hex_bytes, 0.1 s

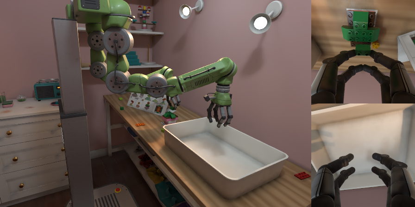R 306 347 822, 0 100 0, -35 0 94, 41, tips 18 -28 147, 18 29 147, -18 28 146, -18 -28 146. L 150 427 1281, 29 95 14, -47 1 88, 25, tips 19 19 146, 18 -21 146, -18 -5 141, -18 5 141. Base. Camera 562, 1 31 95, 100 -3 0

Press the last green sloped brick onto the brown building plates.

800800800800800800ABF8008008008008008008008008008008008007FA7F28177F67E37F1EB0800800800800800800800800800800800800800800800
